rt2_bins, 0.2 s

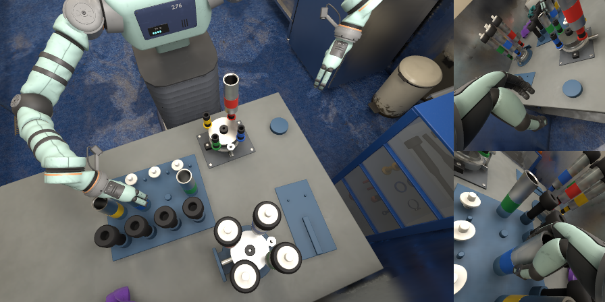R 620 -257 891, 0 0 -100, 64 76 0, 35, tips 13 15 104, 20 62 105, 6 63 105. L 502 357 1003, 0 0 -100, -71 71 0, 43, tips 13 -11 104, 20 -67 105, 5 -67 105. Base. Camera 878 -62 1578, -40 13 -91, 35 94 -2

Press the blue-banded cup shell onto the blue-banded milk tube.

0 128 128 135 128 128 128 193 128 129 127 128 128 128 127 127 128 128 128 128 128 128 128 117 128 128 128 128 128 128 128 128 128 128 128 128
